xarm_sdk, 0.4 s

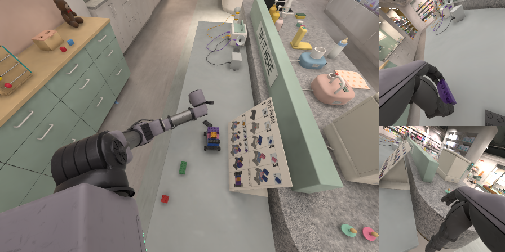R 411 -302 191, 11 24 -96, 94 30 18, 96, tips 15 -12 123, 26 105 124, 5 106 125, -16 106 122, -40 102 103. L 458 602 65, 0 0 -100, -37 -93 0, 58, tips 17 -11 124, 24 -84 126, 5 -83 125, -12 -43 56, -28 -40 51. Base. Head 68 57. Camera 186 65 770, 20 50 -84, 93 -37 0
right.set_servo_cartesian([411.0, -301.8, 190.7, 169.5, -11.1, 109.9])
right.set_gripper_position(850)
right.move_thumb(15.0, -12.1, 123.1)
right.move_index(25.9, 105.4, 124.4)
right.move_middle(5.0, 106.3, 125.3)
right.move_ring(-16.1, 106.2, 121.7)
right.move_little(-39.7, 102.0, 103.2)
left.set_servo_cartesian([457.8, 602.3, 65.5, -180.0, 0.1, -21.8])
left.set_gripper_position(509)
left.move_thumb(16.6, -10.8, 124.3)
left.move_index(23.8, -83.6, 125.6)
left.move_middle(5.0, -83.1, 125.2)
left.move_ring(-11.8, -42.7, 55.7)
left.move_little(-27.7, -40.1, 50.7)
base.move(0.0, 0.0, 0.0)
head.move(68.2, 57.2)

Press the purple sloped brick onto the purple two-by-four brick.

right.set_servo_cartesian([411.2, -301.7, 190.8, 169.5, -11.1, 110.0])
left.set_servo_cartesian([459.7, 569.5, 108.7, -180.0, 0.0, -36.6])
left.set_gripper_position(378)
left.move_thumb(18.5, -43.9, 117.3)
left.move_index(22.8, -66.5, 123.6)
left.move_middle(5.0, -66.4, 121.3)
left.move_ring(-11.7, -42.8, 55.6)
left.move_little(-27.3, -39.4, 51.2)
